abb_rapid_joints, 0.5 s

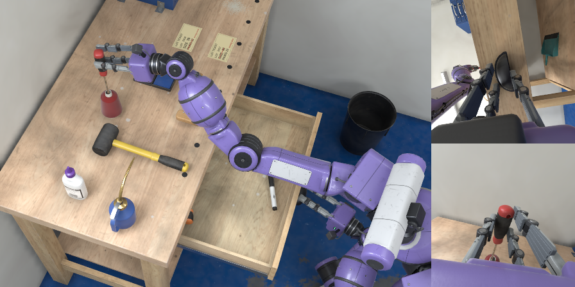R joints 110 66 52 52 -5 -60 155, 703 -841 441, 74 -63 -22, -65 -76 -2, 32. L joints 80 9 -106 128 -51 -78 -14, 213 -308 48, 44 -90 1, 0 -1 -100, 33. Torso joints 217. Camera 948 285 1805, -26 -45 -85, -90 44 4
T_ROB_R: MoveAbsJ [109.6,65.6,52.5,51.9,-5.1,-60.4,155.5], vmax, fine, tool0;
T_ROB_R: g_MoveTo 32.0;
T_ROB_L: MoveAbsJ [80.3,8.9,-105.9,127.9,-51.3,-77.9,-14.2], vmax, fine, tool0;
T_ROB_L: g_MoveTo 32.5;
Set_torso [216.8];

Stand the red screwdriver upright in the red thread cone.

T_ROB_R: MoveAbsJ [115.2,69.5,49.8,42.4,-7.5,-59.5,158.0], vmax, fine, tool0;
T_ROB_R: g_MoveTo 22.8;
T_ROB_L: MoveAbsJ [80.3,8.9,-105.9,128.0,-51.2,-77.9,-14.3], vmax, fine, tool0;
T_ROB_L: g_MoveTo 0.2;
